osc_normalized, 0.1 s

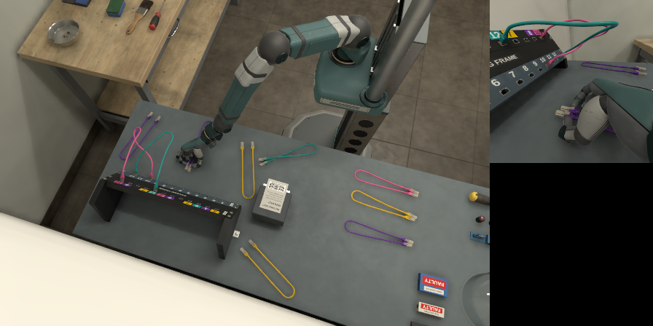R 555 530 839, -1 71 -70, 100 1 0, 12, tips 17 27 107, 18 64 108, 6 45 63. Base. Camera 136 927 2090, 15 -35 -93, -96 -28 -5

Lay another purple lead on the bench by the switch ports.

[0.000, 0.000, 0.000, 0.000, 0.000, 0.000, 0.73, 0.000, -0.016, 0.003, -0.004, 0.022, 0.006, 0.000, 0.000, 0.000, 0.000, 0.000, 0.000]
